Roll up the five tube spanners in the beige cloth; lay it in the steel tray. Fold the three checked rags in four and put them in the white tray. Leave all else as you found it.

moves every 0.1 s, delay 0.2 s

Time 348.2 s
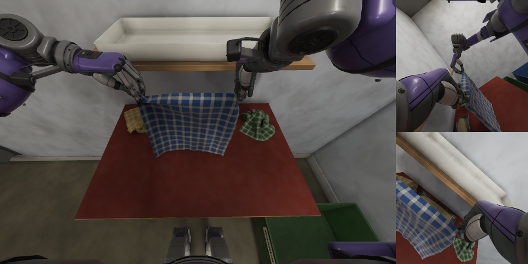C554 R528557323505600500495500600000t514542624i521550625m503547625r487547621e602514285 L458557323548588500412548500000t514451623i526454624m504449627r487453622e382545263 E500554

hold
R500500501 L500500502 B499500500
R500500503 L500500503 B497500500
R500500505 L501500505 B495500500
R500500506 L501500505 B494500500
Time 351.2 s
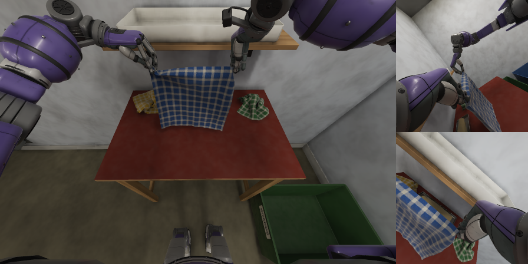C554 R531557357505600500495500600000t514542624i521550625m503547625r487547621e593516293 L461557358548588500412548500000t514451623i526454624m504449627r487453622e405544292 E500554

R501500504 L500500505 B496501500
R500500503
hold
hold
hold
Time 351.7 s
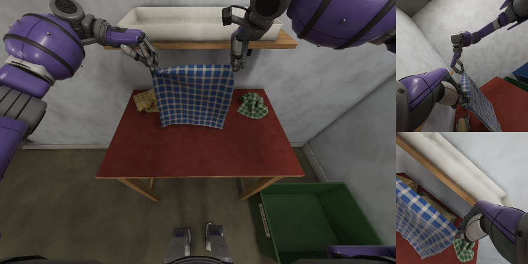C554 R531556360505600500495500600000t514542624i521550625m503547625r487547621e593516293 L461557360548588500412548500000t514451623i526454624m504449627r487453622e408543294 E500554

hold
hold
hold
hold
hold
hold
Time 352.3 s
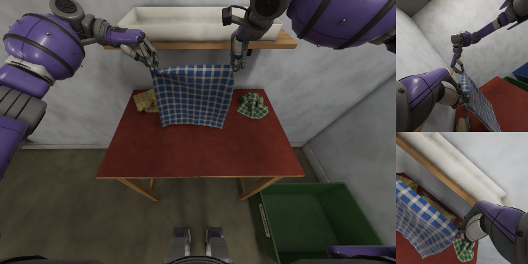C554 R531556360505600500495500600000t514542624i521550625m503547625r487547621e593516293 L461557360548588500412548500000t514451623i526454624m504449627r487453622e407543294 E500554

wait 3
R500505499500500499500 L500505500
R501511498500500498500 L500510499
R501517496500500497500 L499516496
R501519493500501497500 L499519493
R500519488499501497500 L499519488500501500500
